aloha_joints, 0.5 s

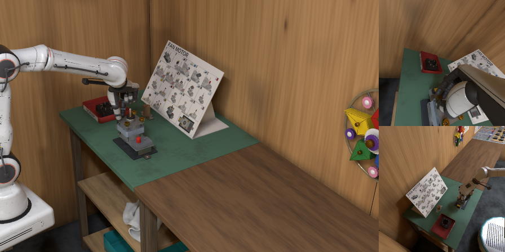R joints 8 3 110 26 56 -88, 596 51 129, 3 3 -100, 74 67 4, 8, tips 19 51 175, 34 80 177, 9 81 178, -14 61 80, -31 59 72. Torso joints 366. Camera -601 -1577 1217, 61 62 -49, 72 -69 2
[0.139, 0.047, 1.921, 0.459, 0.976, -1.541, 0.06, 0.019, 0.051, 0.175, 0.034, 0.080, 0.177, 0.009, 0.081, 0.178, -0.014, 0.061, 0.080, -0.031, 0.059, 0.072, 0.366]

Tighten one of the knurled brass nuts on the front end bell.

[0.144, 0.060, 1.906, 0.456, 1.011, -1.594, 0.00, 0.024, 0.067, 0.170, 0.032, 0.072, 0.174, 0.009, 0.072, 0.173, -0.014, 0.061, 0.080, -0.030, 0.059, 0.073, 0.366]
